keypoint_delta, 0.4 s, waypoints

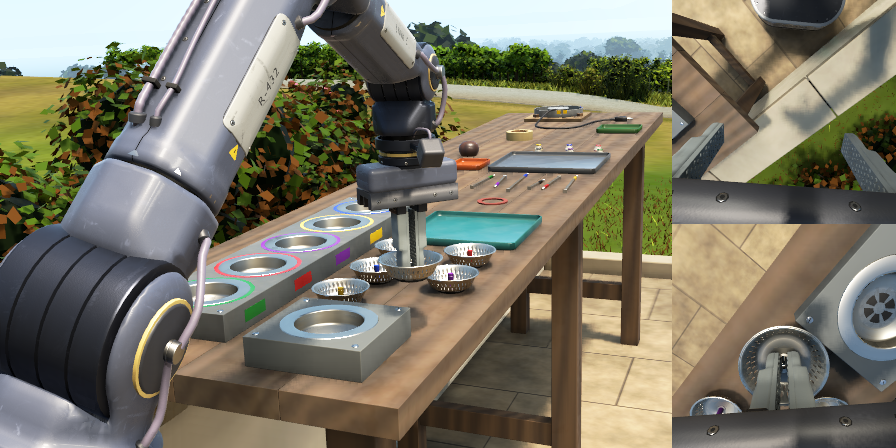R 73 287 1002, 0 100 1, -94 1 -33, 6. L -456 85 865, 0 100 0, -94 0 -33, 110. Camera 1191, -1 23 97, 100 6 0

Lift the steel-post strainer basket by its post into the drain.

R429487456493500497506500501 L500500500500500500500500500
